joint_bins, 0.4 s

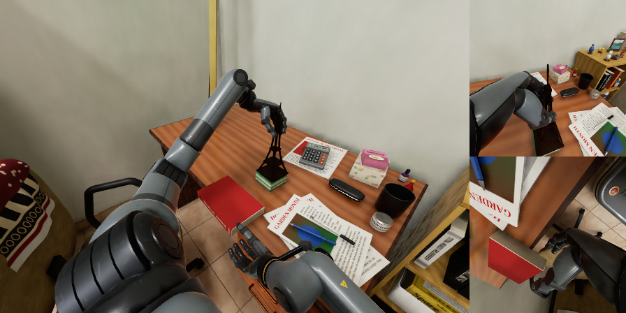R joints 48 14 -72 98 -131 41 1, 320 303 26, 8 100 0, 0 0 -100, 73, tips 17 2 124, 28 91 125, 6 92 125, -17 92 121. L joints 27 59 16 88 89 -88 18, 592 424 235, -3 -62 -78, -100 5 0, 20, tips 16 -27 123, 25 -63 125, 6 -64 125, -14 -62 121. Torso joints 510. Camera 106 69 541, 52 63 -58, 77 -63 0

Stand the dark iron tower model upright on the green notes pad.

128 128 128 128 128 128 128 195 128 128 128 128 128 128 128 128 128 128 128 128 128 127 127 127 127 129 126 14 128 128 128 128 128 128 128 128 128 128 128 128 128
